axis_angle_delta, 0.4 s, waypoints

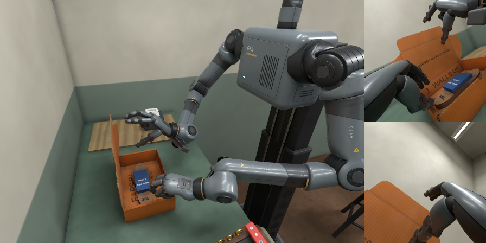R 591 -41 1112, 98 -1 -22, 22 0 98, 96, tips 16 -13 122, 29 105 124, 6 107 125, -13 40 67. L 536 115 959, 43 -44 -79, -77 29 -57, 32, tips 17 -22 124, 26 -71 125, 6 -71 125, -13 -40 67. Base. Camera 642 586 1495, -31 -82 -48, -94 34 2

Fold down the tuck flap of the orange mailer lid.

right position: 6.1 0.0 -0.4; rotation: 0.23 -0.97 -0.01 0.3; thumb: 0.0 0.0 0.0; index: 0.0 0.1 0.0; middle: 0.0 0.0 0.0; ring: 0.0 0.0 0.0
left position: 0.0 0.0 0.0; gripper: 3.2; thumb: 0.0 0.0 0.0; index: 0.0 0.0 0.1; middle: 0.0 0.0 0.0; ring: 0.0 0.0 0.0
base: 0.0 0.0 0.0
